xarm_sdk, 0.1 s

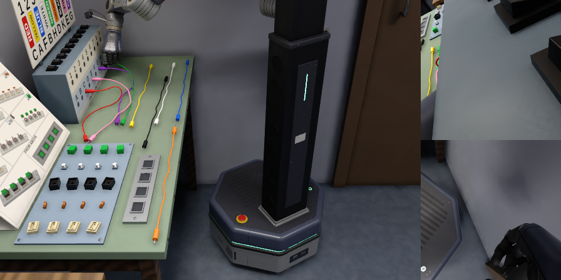R 72 -241 694, -50 0 -86, 86 0 -50, 9, tips 18 30 107, 18 65 108, 6 43 74, -10 40 66, -21 39 60. L 454 498 827, 15 17 -97, 91 -41 7, 0, tips 16 -36 106, 19 -57 108, 6 -45 63, -10 -43 57, -22 -41 51. Base. Camera -1093 826 1531, 73 -37 -58, -47 -88 -4
right.set_servo_cartesian([71.9, -240.9, 694.0, -149.8, 0.0, 90.0])
right.set_gripper_position(82)
right.move_thumb(17.5, 29.7, 106.5)
right.move_index(17.5, 64.6, 107.8)
right.move_middle(6.3, 43.2, 74.2)
right.move_ring(-9.6, 39.9, 66.2)
right.move_little(-21.4, 39.1, 59.7)
left.set_servo_cartesian([454.1, 498.2, 827.3, 176.0, -12.3, 66.7])
left.set_gripper_position(0)
left.move_thumb(16.1, -36.2, 105.6)
left.move_index(19.2, -56.8, 107.5)
left.move_middle(6.3, -44.7, 63.3)
left.move_ring(-10.0, -43.1, 56.6)
left.move_little(-22.1, -41.5, 51.3)
base.move(0.0, 0.0, 0.0)

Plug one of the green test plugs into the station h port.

right.set_servo_cartesian([72.1, -240.9, 694.0, -149.9, 0.0, 90.0])
right.move_thumb(17.5, 29.0, 106.4)
right.move_index(17.8, 65.0, 107.8)
right.move_middle(6.3, 43.3, 74.5)
right.move_ring(-9.7, 39.5, 66.0)
right.move_little(-20.9, 39.1, 59.4)
left.set_servo_cartesian([456.8, 502.8, 828.4, 176.0, -12.3, 68.7])
left.set_gripper_position(4)
left.move_thumb(21.6, -61.0, 87.7)
left.move_index(24.0, -32.8, 89.6)
left.move_middle(6.3, -44.7, 62.3)
left.move_ring(-10.4, -42.6, 56.0)
left.move_little(-21.1, -40.6, 51.4)
